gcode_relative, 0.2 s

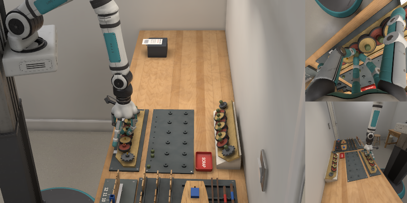R 411 -179 58, 0 0 -100, 97 -25 0, 12, tips 0 -14 147, 106 -34 135, 9 12 147, -8 11 147, -102 -33 139. Base. Camera 293 -1779 1173, 12 84 -52, 99 -17 -4

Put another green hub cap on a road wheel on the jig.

G91 G1 X0.0 Y0.0 Z-0.4 A0.0 B0.0 C0.0 S13.3
M100 (thumb) 0.0 -1.0 0.0
M100 (middle) 1.0 0.6 0.1
M100 (ring) -0.5 1.0 0.0
